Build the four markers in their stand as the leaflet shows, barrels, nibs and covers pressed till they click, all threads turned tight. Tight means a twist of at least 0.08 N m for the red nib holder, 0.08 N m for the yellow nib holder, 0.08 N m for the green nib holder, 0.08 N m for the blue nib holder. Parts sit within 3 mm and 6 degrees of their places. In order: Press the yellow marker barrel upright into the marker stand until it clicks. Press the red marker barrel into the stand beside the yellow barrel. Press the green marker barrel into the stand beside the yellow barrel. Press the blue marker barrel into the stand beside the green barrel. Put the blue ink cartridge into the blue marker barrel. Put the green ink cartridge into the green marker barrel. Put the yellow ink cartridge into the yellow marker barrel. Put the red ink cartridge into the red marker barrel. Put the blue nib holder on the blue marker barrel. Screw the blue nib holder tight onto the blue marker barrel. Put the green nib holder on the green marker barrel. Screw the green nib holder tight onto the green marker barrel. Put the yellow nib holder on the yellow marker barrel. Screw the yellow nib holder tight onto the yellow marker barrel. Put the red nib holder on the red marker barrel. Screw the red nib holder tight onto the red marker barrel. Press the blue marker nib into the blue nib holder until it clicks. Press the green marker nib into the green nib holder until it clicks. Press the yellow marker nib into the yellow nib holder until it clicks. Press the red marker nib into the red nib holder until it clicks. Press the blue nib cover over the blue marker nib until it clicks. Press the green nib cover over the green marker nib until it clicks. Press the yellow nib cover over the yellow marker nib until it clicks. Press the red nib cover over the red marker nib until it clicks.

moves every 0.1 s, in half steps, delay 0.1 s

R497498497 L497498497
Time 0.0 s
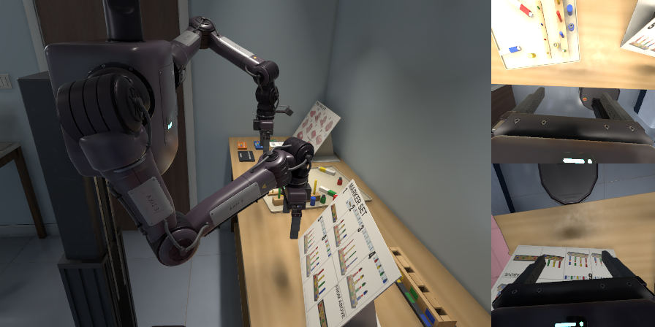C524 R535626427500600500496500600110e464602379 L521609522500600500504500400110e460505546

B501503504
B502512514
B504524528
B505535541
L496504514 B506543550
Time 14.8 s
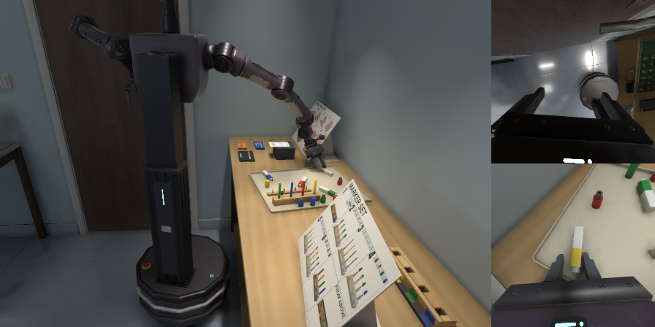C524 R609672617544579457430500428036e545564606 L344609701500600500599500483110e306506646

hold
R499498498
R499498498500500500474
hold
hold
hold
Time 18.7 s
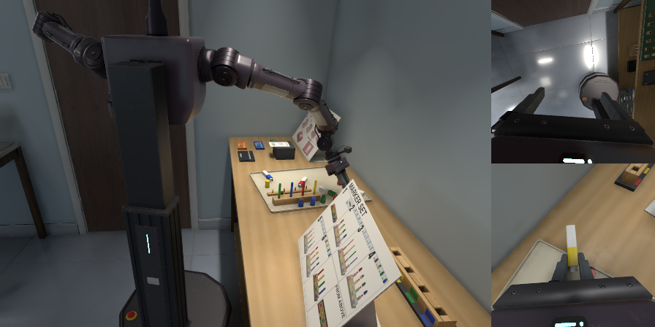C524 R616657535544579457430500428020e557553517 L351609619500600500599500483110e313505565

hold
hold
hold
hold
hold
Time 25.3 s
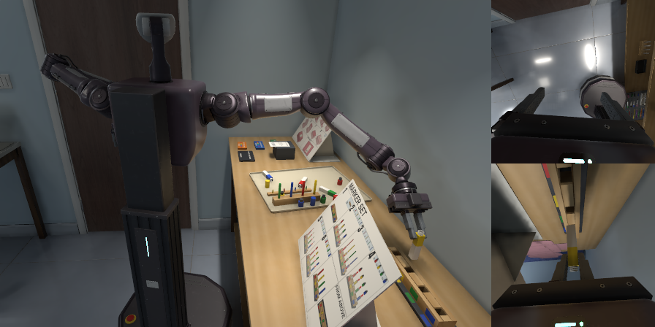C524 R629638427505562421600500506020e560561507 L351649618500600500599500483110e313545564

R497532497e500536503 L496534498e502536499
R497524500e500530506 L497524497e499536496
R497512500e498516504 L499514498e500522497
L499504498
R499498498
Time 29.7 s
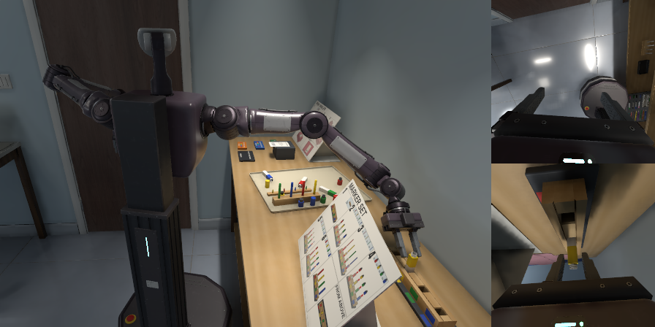C524 R629653430505562421600500507034e560573504 L351655617500600500599500483110e313552563

R490470556514506501500
R489478573530510501503
R486482591544516499500
R482482605555520500500
R483482615561522498500
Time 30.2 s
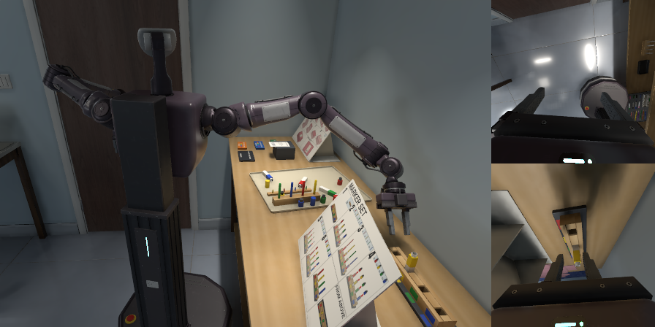C524 R626647453498583444600499495037e557555506 L351655618500600500599500483110e313552563

R482482618564524495500
R481482619562522492500e468448432
R479482620557520490500
R474484620552520490500
R471486617548518488500
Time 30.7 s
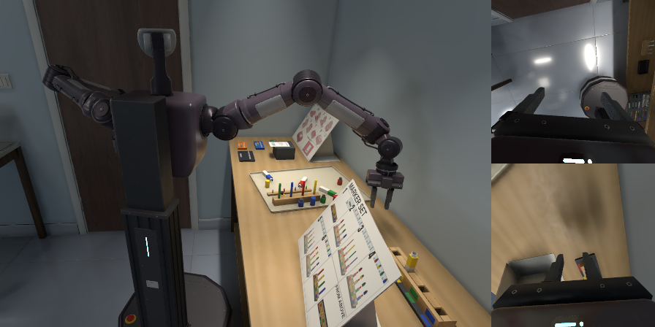C524 R621642485500600495597499474037e547540489 L351655617500600500599500483110e313552563

R464490615543514489500
R459494612538512489500
R455496607531512490500
R451498603525510492500
R444502598520508493500
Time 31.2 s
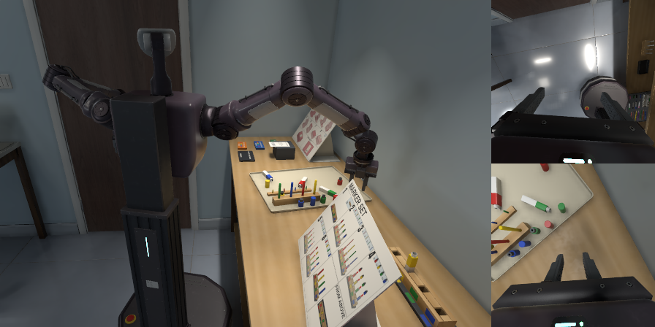C524 R610641516511596527593500463037e537539471 L351655617500600500599500483110e313552563

R442506595518506493500e488518468
R440508593515504493500e495520475
R439508592513504494500e502518487
R439508592515504495500e508520493
R439508592515506495500
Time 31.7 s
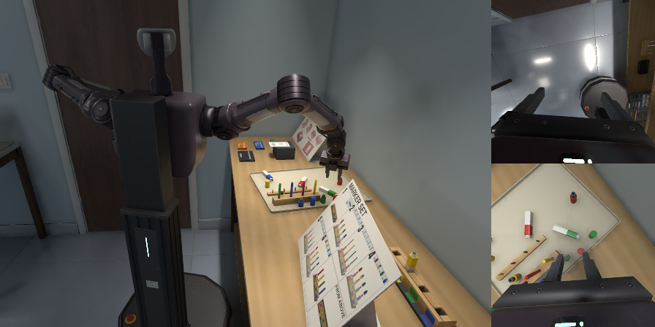C524 R594644542519590539591499458037e536544466 L351655618500600500599500483110e313552563

R439508592513506494500
R439508592513504494500
R442508589513504494500
R442508586513506494500
R450514574510504494500
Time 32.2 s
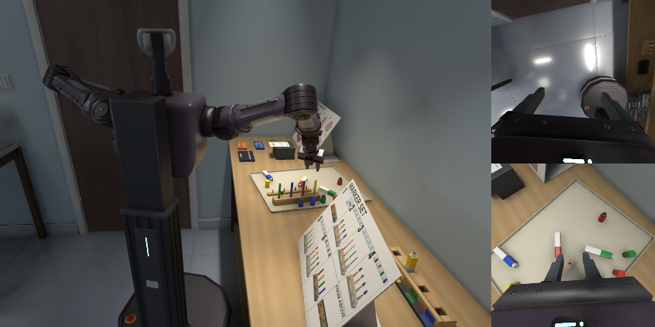C524 R578646568526583549588500453037e544550470 L351655618500600500599500483110e313552563

R460518558509502495500
R476524531506502498500
R491528508
R499526498
R500518497
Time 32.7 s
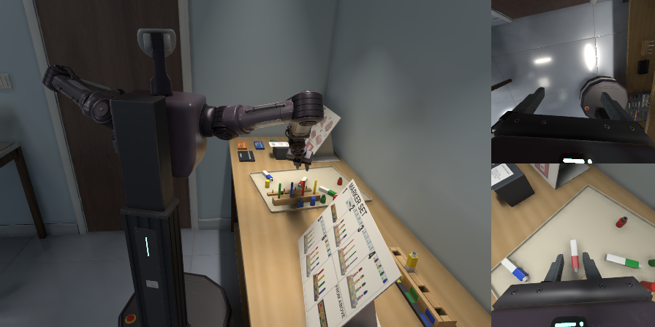C524 R573653576529581551588500452037e549556476 L351655618500600500599500483110e313552563

R500510497
R499506498
R499502498
hold
hold
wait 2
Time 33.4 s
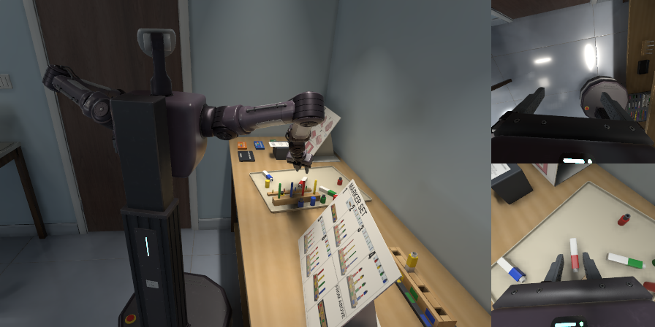C524 R573655576529581552588500452037e550556477 L351655618500600500599500483110e313552563

R500500497
hold
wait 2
R502516499
R503538500
R503554503
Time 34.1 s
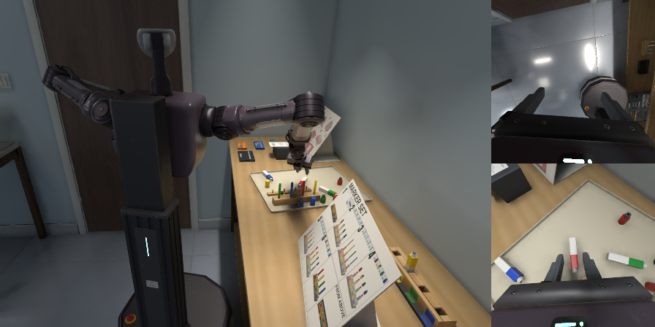C524 R573659576529581551588500452037e551558479 L351655617500600500599500483110e313552563

R504558502
R503550500
R502536499
R499524498
R497514497
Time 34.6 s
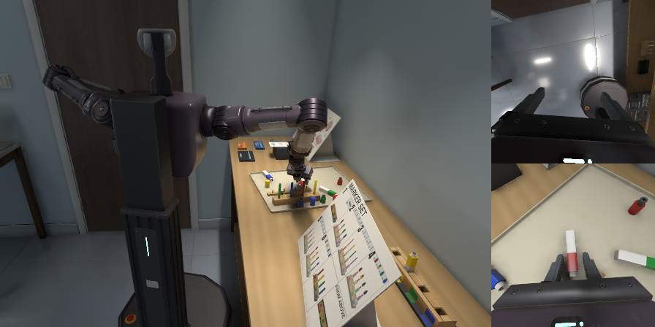C524 R574672577529581552588500452037e555563485 L351655618500600500599500483110e313552563

R497506497
R499500498
hold
R500498500500498500473
hold
R499498498
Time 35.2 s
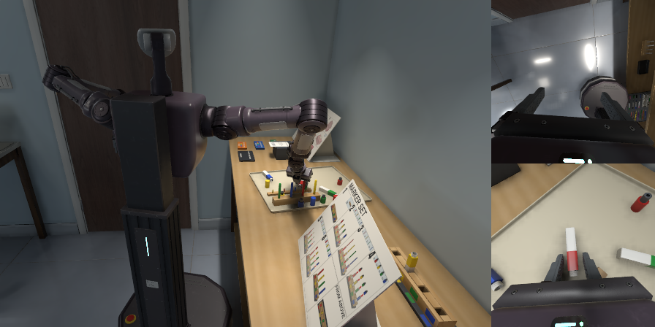C524 R574673577528581552588500453037e555563485 L351655618500600500599500483110e313552563

hold
hold
hold
hold
hold
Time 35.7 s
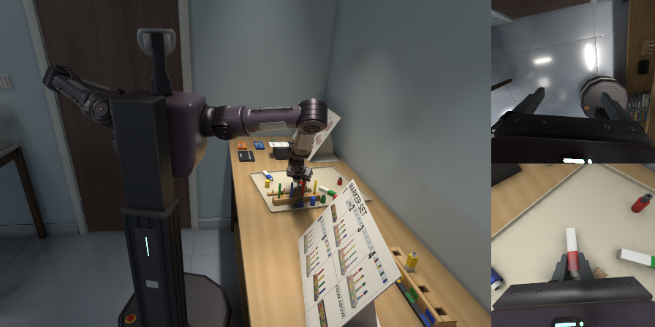C524 R574673577528581552588500453020e555563485 L351655618500600500599500483110e313552563

hold
R499490498e498504491
R499478498
R499460496
R502448493498500501500
R507442489497500503500
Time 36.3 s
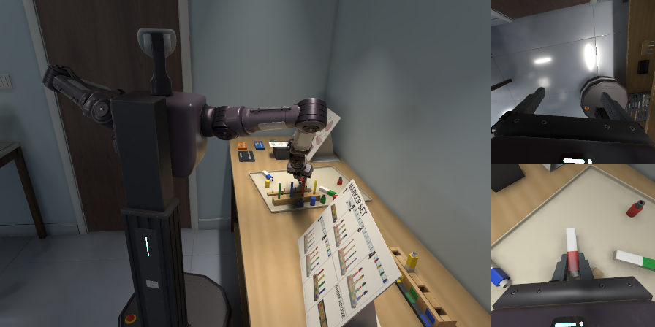C524 R574665576528581551588500452020e553560481 L351655618500600500599500483110e313552563

R509442479494498502500
R518444466490496506500
R525448455485494507500
R533456443481492508500
R538464433478490511500
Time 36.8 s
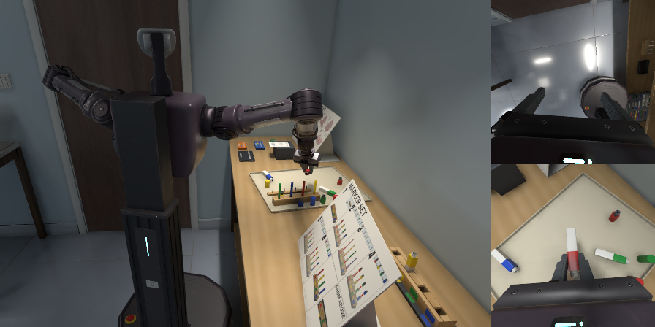C524 R579652568522587544590500456020e548554475 L351655618500600500599500483110e313552563

R544472425474490512500e490480498
R549478419472490511500e497482508
R551484415471490512500e503480519
R553490408468488512500e509482532
R556494405467488510500
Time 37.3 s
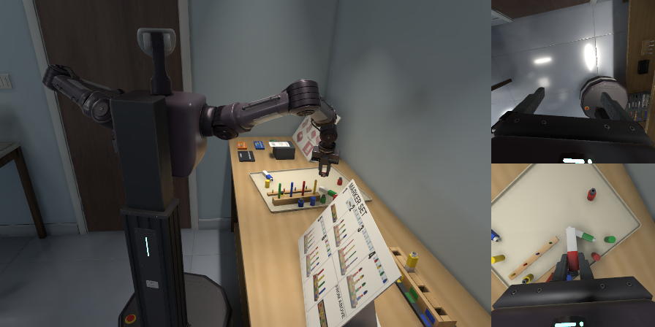C524 R593645543507598519594500466019e545546476 L351655618500600500599500483110e313552563

R557494404465488511500
R556494402465488511500
R557496401465488509500
R557494401466486506500
R557494401466486506500
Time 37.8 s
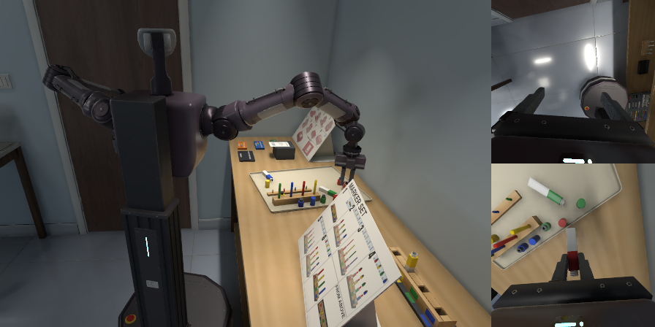C524 R609644517497599487598500478019e550544492 L351655618500600500599500483110e313552563

R556492399464488507500
R553492396463488506500
R548492396463486503500
R542490393463486503500
R536488388464486502500
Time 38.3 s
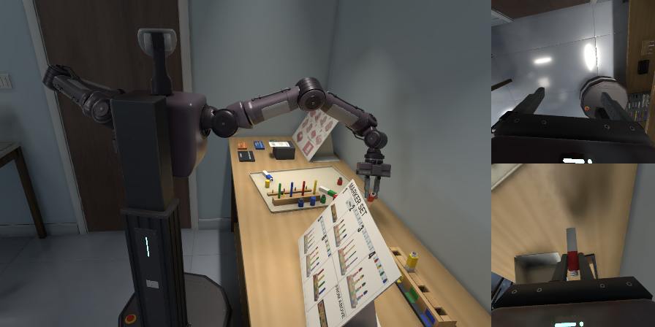C524 R624642489495588454599500490019e556553510 L351655618500600500599500483110e313552563

R526490386464486502500
R517488385465486499500
R507488386465488499500
R502490388467488499500
R498494396470490499500
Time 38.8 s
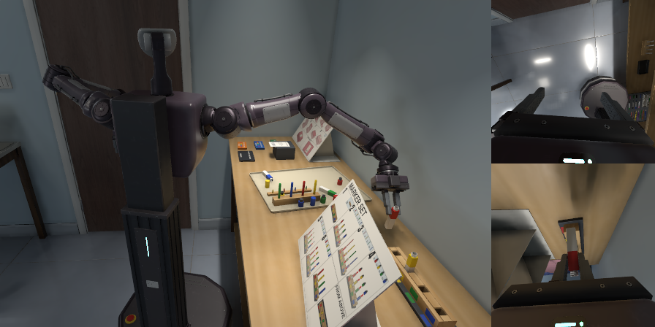C524 R628640461500571430600500500019e558559512 L351655617500600500599500483110e313552563

R496504419477492498500
R497514444485494497500
R497522471490496498500
R498524491e505526488
R499520498500500500500
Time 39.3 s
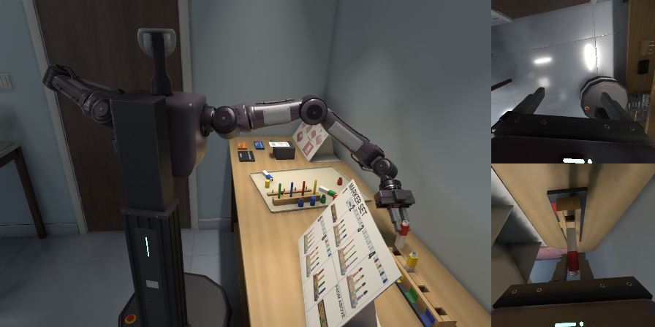C524 R628644445505559419600500506019e560565508 L351655618500600500599500483110e313552563

R497516500
R496508498
R496504498
hold
hold
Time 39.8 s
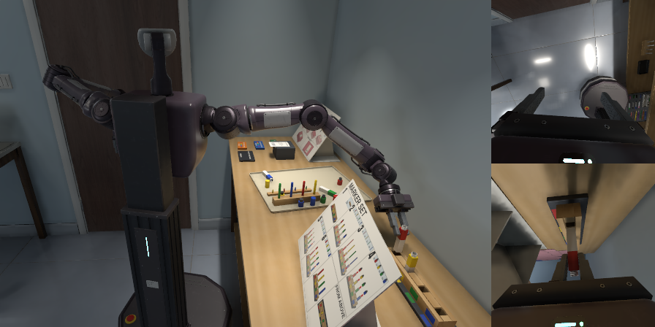C524 R628647445505559419600500506019e560568507 L351655618500600500599500483110e313552563

hold
hold
hold
R496498498
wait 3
R496500498
R496504498
R496508498
R497510500
R497516500
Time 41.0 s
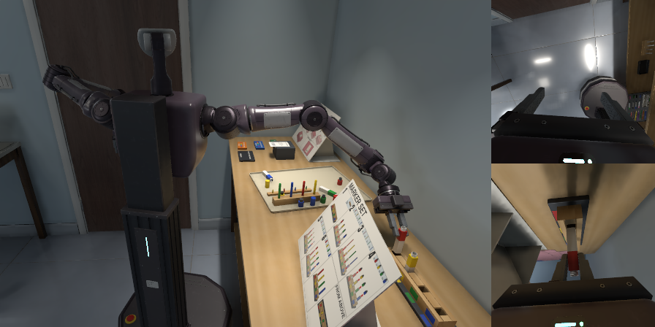C524 R628649445505559419600500506019e560569507 L351655618500600500599500483110e313552563

R497518497
R497512497
hold
hold
hold
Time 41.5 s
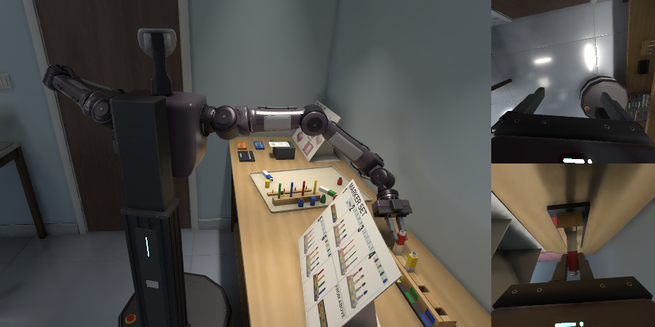C524 R628652445505559419600500506019e560572506 L351655618500600500599500483110e313552563

hold
Re500506487
hold
Re500510484
Re497512479
hold
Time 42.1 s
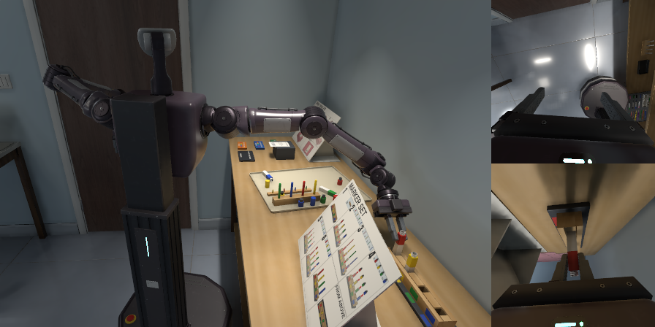C524 R628652445505559419600500506019e560574502 L351655618500600500599500483110e313552563

Re499506493
hold
Re498508489 Le501498502
hold
hold
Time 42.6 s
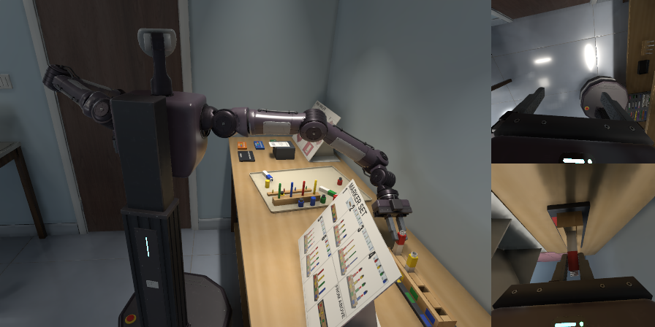C524 R628652445505559419600500506019e560576499 L351655618500600500599500483110e313552563

Re499506490
hold
hold
hold
Re500506494
